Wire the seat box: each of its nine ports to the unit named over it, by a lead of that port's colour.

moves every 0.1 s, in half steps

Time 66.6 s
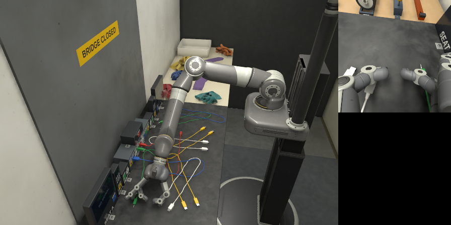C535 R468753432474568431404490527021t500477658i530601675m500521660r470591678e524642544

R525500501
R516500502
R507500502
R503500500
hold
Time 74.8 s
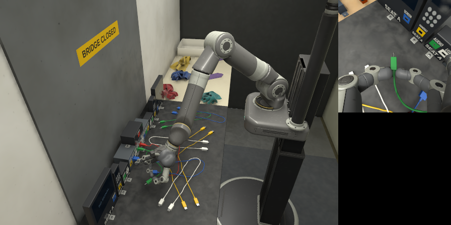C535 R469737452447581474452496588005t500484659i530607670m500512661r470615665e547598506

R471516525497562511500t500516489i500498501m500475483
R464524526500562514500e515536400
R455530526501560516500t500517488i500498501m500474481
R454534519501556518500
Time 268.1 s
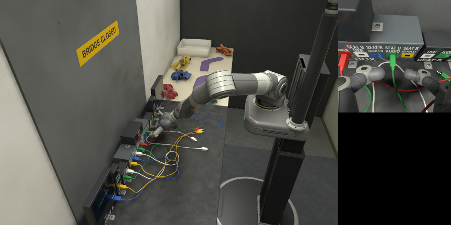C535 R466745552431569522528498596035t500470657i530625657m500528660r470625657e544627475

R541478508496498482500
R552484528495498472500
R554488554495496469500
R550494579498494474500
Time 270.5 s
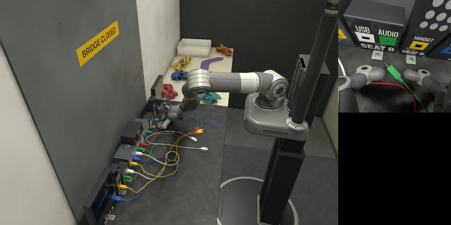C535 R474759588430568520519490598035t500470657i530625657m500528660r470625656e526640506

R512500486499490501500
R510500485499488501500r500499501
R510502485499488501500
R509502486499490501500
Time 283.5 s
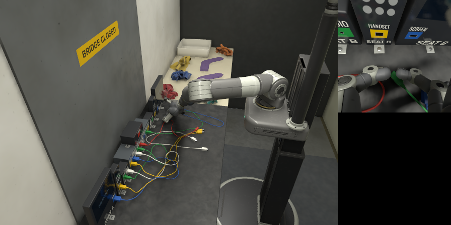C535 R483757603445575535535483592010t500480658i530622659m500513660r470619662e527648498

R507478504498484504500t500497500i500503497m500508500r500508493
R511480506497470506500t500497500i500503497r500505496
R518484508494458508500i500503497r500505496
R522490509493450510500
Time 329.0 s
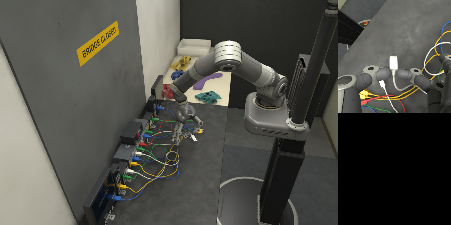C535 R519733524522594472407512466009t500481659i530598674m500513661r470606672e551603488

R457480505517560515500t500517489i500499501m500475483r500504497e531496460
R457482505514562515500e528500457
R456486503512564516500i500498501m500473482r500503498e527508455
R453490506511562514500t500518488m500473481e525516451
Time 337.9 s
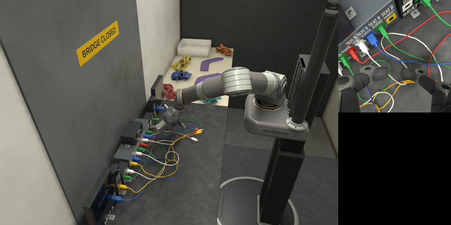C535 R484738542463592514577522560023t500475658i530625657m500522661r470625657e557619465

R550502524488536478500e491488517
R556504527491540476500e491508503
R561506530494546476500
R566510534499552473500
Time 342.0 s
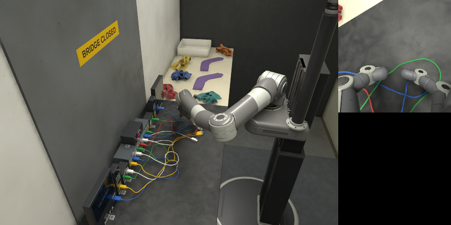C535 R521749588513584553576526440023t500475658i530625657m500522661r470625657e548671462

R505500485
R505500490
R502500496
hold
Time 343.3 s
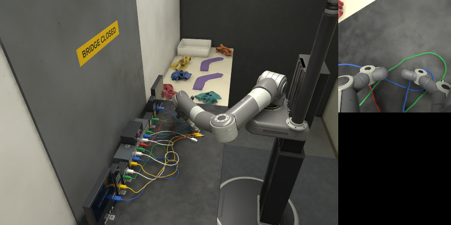C535 R517749585514584553576526440023t500475658i530625657m500522661r470625656e549672461

R505500487r500499501
R510500485
R515498483
R519498485
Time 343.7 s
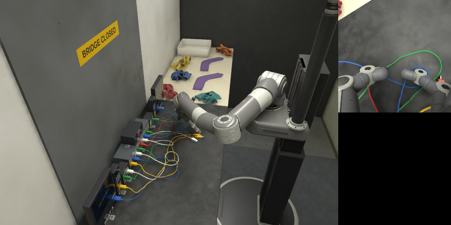C535 R519749582513584553575526440023t500475658i530625657m500522661r470625657e552671458

R519500485
hold
R503500497
hold
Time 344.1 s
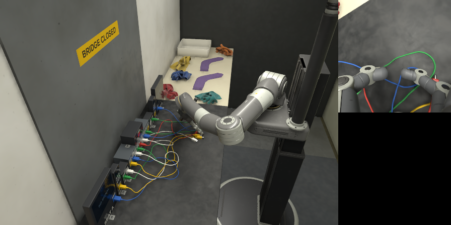C535 R521749580513584553575526440023t500475658i530625657m500522661r470625657e554671456

hold
R501490499500498497500t500501500
R502480496500498494500
R506476489502496487500
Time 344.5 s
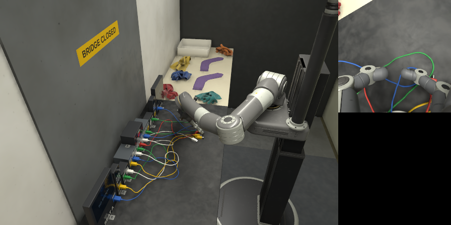C535 R521746579515583553577525441023t500476658i530625657m500522661r470625657e555669456

R512480481502492479500
R518492467502488473500
R522508457502488470500
R527522450504488469500
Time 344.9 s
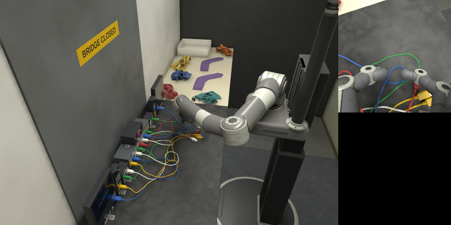C535 R525745573525579556585510448022t500476658i530625657m500522661r470625657e559669452

R527532450505488468500
R525534457504488469500
R519530465501490475500
R512522478500494483500
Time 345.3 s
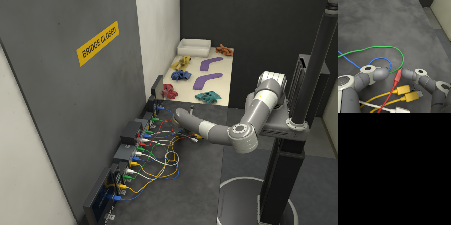C535 R531751563536570562589492456022t500476658i530625657m500522661r470625657e567675448

R507516487502498490500
R503508494500498494500
hold
hold
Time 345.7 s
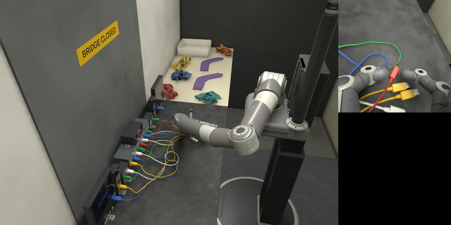C535 R532753561539567563590488458022t500476658i530625657m500522661r470625657e568676447

hold
R501512501499502501500
R503522503
R503524503
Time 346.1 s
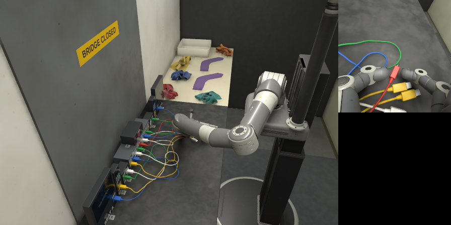C535 R532755561539568562589488457022t500476658i530625657m500522661r470625657e567677448

R501520501
R499512501
R497504503
R496502507
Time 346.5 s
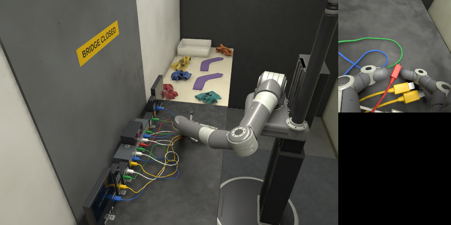C535 R532758562539568562589488457022t500477657i530625657m500522661r470625657e567679449

R491502511
R490502515t500499501
R488502517
R487500518
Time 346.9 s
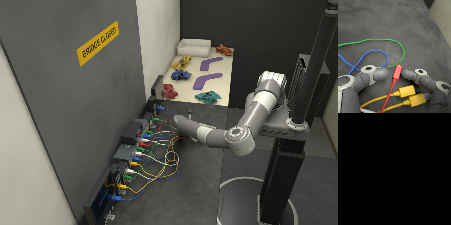C535 R530759564539568562589488457022t500477658i530625657m500522661r470625657e564680451

R487500515500502500500t500498501
R491502505500506500500
R496502493500510500500
R497500489500512497500
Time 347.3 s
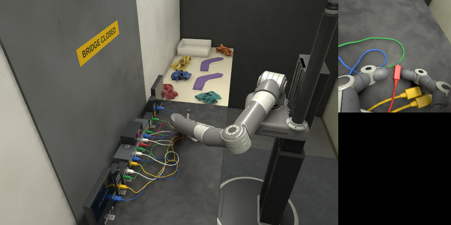C535 R528759566541568560588489453023t500476658i530625657m500522661r470625657e561680453

R496500487500512497500
R496502487500512500500
R497502489500510500500
hold
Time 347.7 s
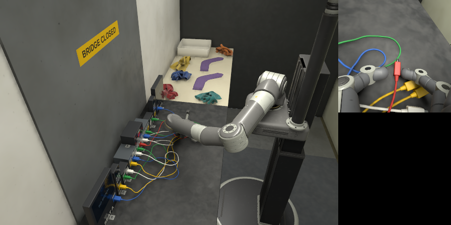C535 R528759563547568557583488445023t500475658i530625657m500522661r470625657e558679455

hold
hold
R499502496499504499500
R496502493499506499500t500500499
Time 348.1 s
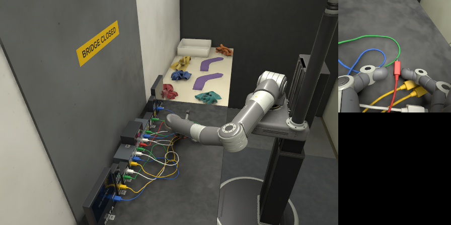C535 R528759563548568556582488444024t500475658i530625657m500522661r470625657e558679455

R495500491499504499500
R495500491
R497502494t500501500m500499499
hold
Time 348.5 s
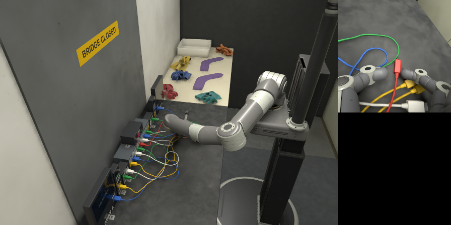C535 R527759561549568555581488442023t500476657i530625657m500522660r470625657e557679456

hold
R499502499t500505500m500495500
R499502496
Rm500495500
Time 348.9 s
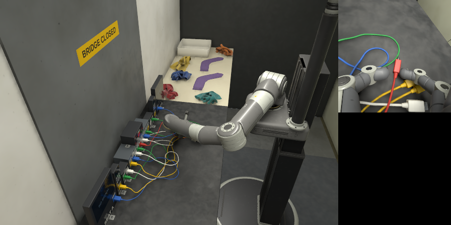C535 R527759561549568555581488442017t500478658i530625657m500519660r470625657e557679456

Rt500504500m500495500
R500502500m500495500
Rt500503500m500495500
Rt500504500m500500499
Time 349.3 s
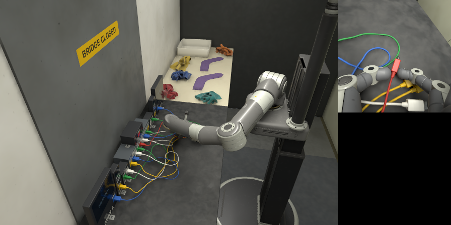C535 R527759561549568555581488443010t500481658i530625657m500514660r470625657e557679456

Rt500504500m500501500
Rt500502498i500499501m500494497
Ri500496503r500497503
Rt500501498i500495504r500496504
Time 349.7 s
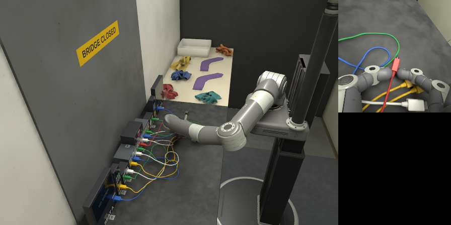C535 R527759561549568555581488443007t500483658i530624658m500513660r470624657e557679456

Rt500502499i500495504m500494498
Rt500503499i500496504m500494498
Ri500496504m500493497r500497502
Rt500505498i500496503m500492496r500497502
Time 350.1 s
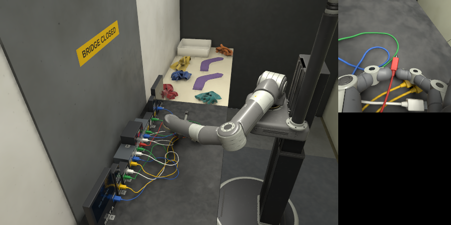C535 R527759561549568554581487443006t500483658i530619662m500512660r470621660e557679456

Ri500499500m500491496r500497502
Rt500506497i500501499m500491495r500493505
Ri500497502m500490495
Rt500507496m500489494r500493505
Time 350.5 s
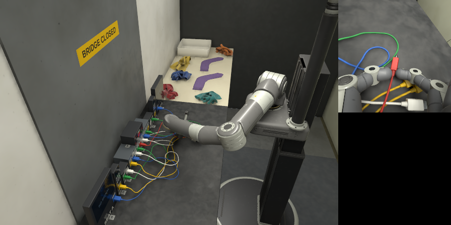C535 R527758561549568554581487443006t500483658i530617663m500512660r470619661e557678456

hold
Rt500508496i500497502m500487493
R500500500
R500488500499498501500t500509495i500497502m500486492r500494504
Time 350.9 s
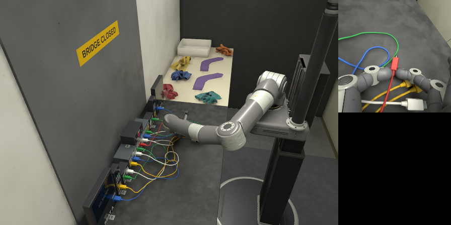C535 R527758561550568554581486443006t500483658i530612667m500512660r470618662e556678456

R496472498493496501500
R492458494482488501500t500510495i500497502m500484491r500495504
R486448491469478502500i500495503r500496503
R478444482460468505500t500511494i500495503m500483490r500495504
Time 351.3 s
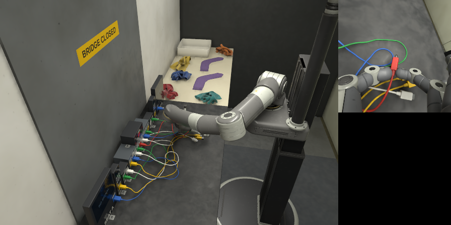C535 R524750559544576548586480453006t500483658i530609669m500512660r470611667e555664455

R468444475457462507500m500482489r500494504
R460448469457456510500t500512493
R453454465460452513500m500481488
R450460462463450516500t500513492m500480487
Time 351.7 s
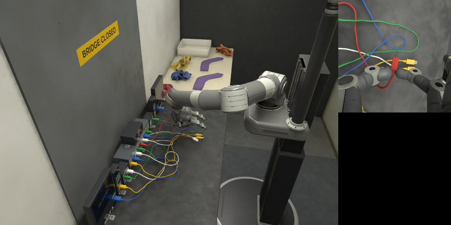C535 R515739552524592532597477492006t500483658i530606671m500512660r470606671e555635460

R447464459467448520500
R443468457474444525500i500498501m500479486r500498501e526400533
R440470457481444526500t500514491m500478486
R439474456486444529500
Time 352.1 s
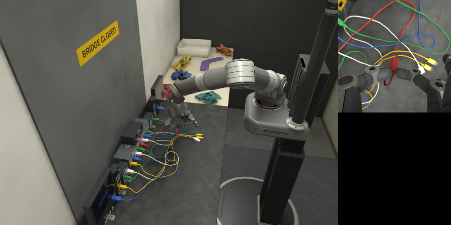C535 R500731541494599515591499542005t500483658i530604671m500512660r470604672e560612468

R439478456492444532500t500515491i500498501m500477485r500498501
R443482460496448531500
R449486466501454530500t500516490i500497502m500476483r500497501
R455492473505462528500
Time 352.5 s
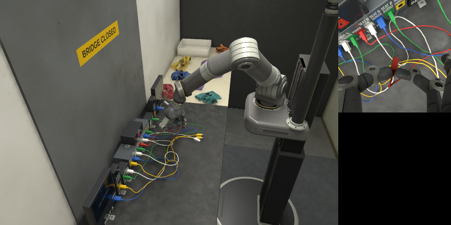C535 R487728532467594506566518573005t500483659i530602673m500512661r470601673e564597478

R462494478506470524500t500517489i500497502m500474482r500498501e506478524
R468496478508474520500e503494506
R469500479509476521500t500517488i500497501m500473481r500498501e499508493
R469502482509476521500e496524473
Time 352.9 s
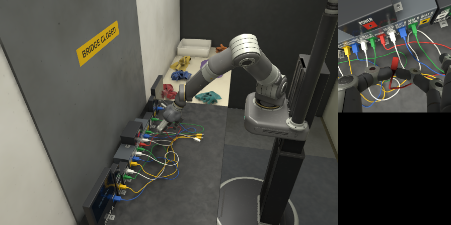C535 R480727528453588504549522584005t500483659i530599674m500512661r470600674e565595480

R469502485512474522500t500518487i500498501m500472479r500497502e497544450
R462502483516472526500
R457506480522472532500t500519487i500498501m500471478r500497502
R457510483525472532500
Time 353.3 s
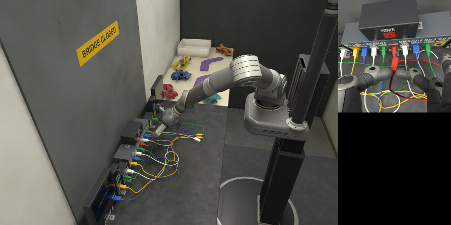C535 R471728524435576503523517596005t500483659i530597675m500512661r470597676e564609466

R459512489525474529500
R466512496519482523500
R472514499512490516500i500499501r500498500
R483510500505496509500
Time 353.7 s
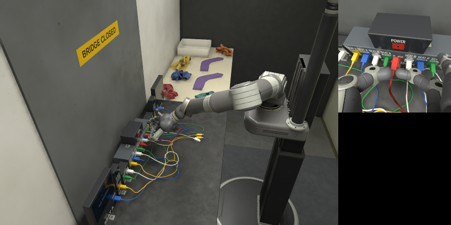C535 R463730523424565503510506599005t500483659i530596676m500512661r470595676e564629454

R494506500t500517488i500498501m500473480
Rt500515490i500497501m500476484r500499501
R501500501t500512492i500496501m500481488r500495502
Rt500510494i500506497m500485491r500505498
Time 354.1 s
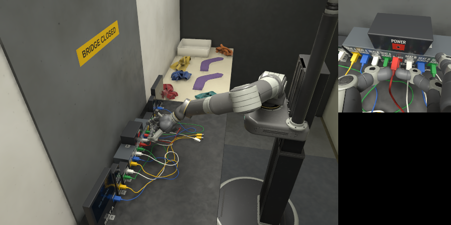C535 R463731523424564503510507599005t500483659i530592677m500512661r470592677e564631454

Ri500518490r500518490
Rr500518491
Ri500517489r500517489
Ri500516488r500516488
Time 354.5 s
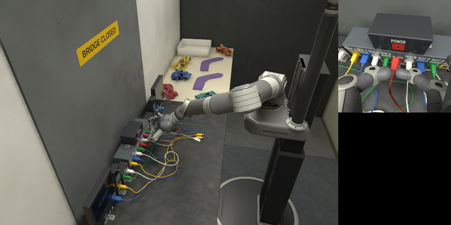C535 R463731523424564503510507599005t500483659i530612666m500512661r470612667e564631454

R500500500500498500500r500514489
Ri500509494r500509493
Rr500505496
Ri500504497r500503498
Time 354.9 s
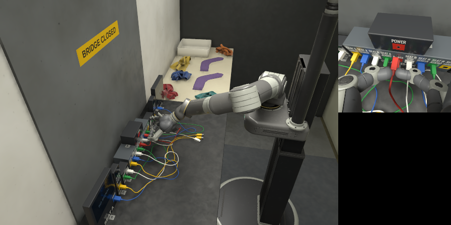C535 R463731523424564503509506599005t500483659i530624657m500512661r470624657e564631454

hold
hold
R490498504
R481496507
R480498508
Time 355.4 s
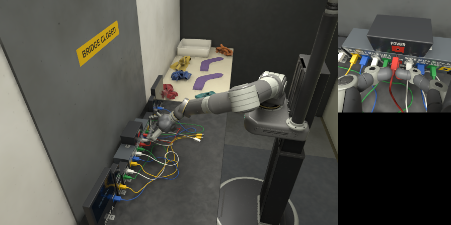C535 R461730523424564503509507599005t500483659i530626656m500512661r470625656e562631455

R484500504
R490502501
hold
R499500501
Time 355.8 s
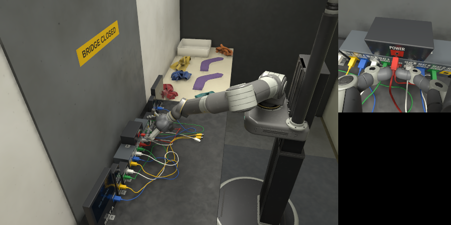C535 R458731524424565503509506599005t500483659i530626656m500512661r470625656e561632456

hold
hold
R499500501
hold
R496500501
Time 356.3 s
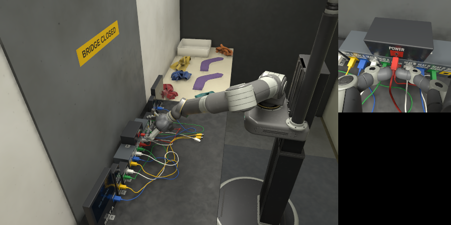C535 R458731524424564503509507599005t500483659i530626656m500512661r470625656e560632456

hold
R496500501
R494498503
R493500501
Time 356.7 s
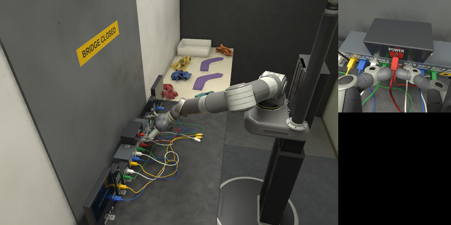C535 R457731524424565503509506599005t500483659i530626656m500512661r470625656e560632457

R493500501
hold
hold
R491500503r500501499
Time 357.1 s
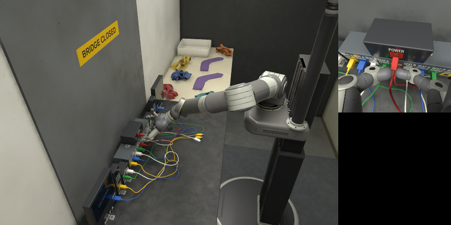C535 R457731524424565503509506599005t500483658i530626656m500512661r470625656e560632457

R489500503
R486500502
R484500504
R482500504
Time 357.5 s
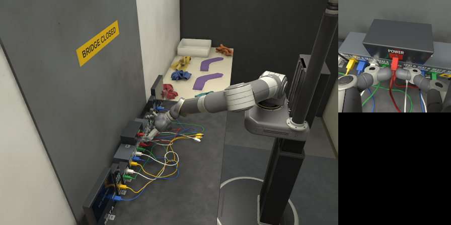C535 R456731525424565503509506599006t500483658i530626656m500512660r470626655e559632457

R480502505
R479502506
R480502505
R483502505
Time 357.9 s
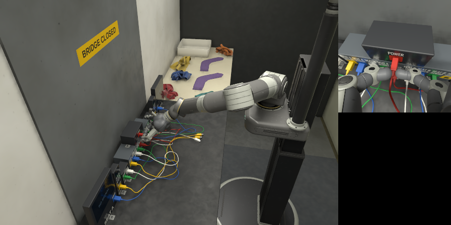C535 R455731525424565503509507599006t500482658i530626656m500512660r470626655e558632458

hold
hold
R491502503t500506497m500492496
R499502501t500501500m500499500
R503502500t500498500m500501500
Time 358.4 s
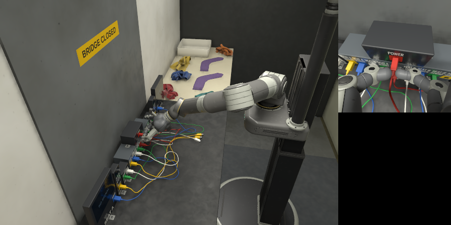C535 R455731525423564503509507599006t500482658i530626656m500512660r470626655e558632458

R506500500t500497500m500503500
R508498500t500495500m500505500
R509492497t500491500m500511500
R509482497t500494500i500499501r500499501
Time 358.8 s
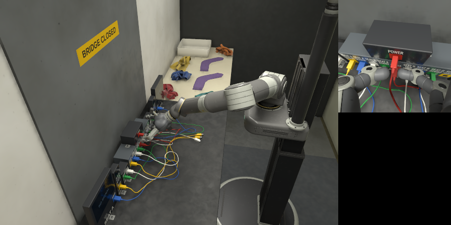C535 R457729525424564503509507599019t500476658i530626656m500519660r470626655e559631457

R513476496501498499500m500507500
R535480497506492492500
R558486497513484485500r500499501
R581490504520470475500
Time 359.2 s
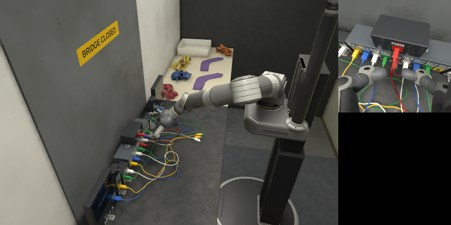C535 R464726524427569502503501600026t500474658i530625657m500523660r470625656e564624457

R599494511526458467500
R607498520525452462500
R611500524524448461500
R612504529519446462500
